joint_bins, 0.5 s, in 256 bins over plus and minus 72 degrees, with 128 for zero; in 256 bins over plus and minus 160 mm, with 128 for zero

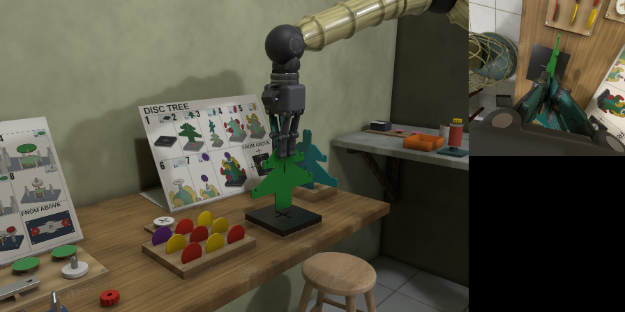R joints 125 1 72 97 -54 -72 -10, 579 258 186, -1 0 -100, 100 7 -1, 3. Torso joints 509. Camera -110 862 411, 80 -54 -25, -56 -83 -2

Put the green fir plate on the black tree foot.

127 127 127 128 127 129 128 0 128
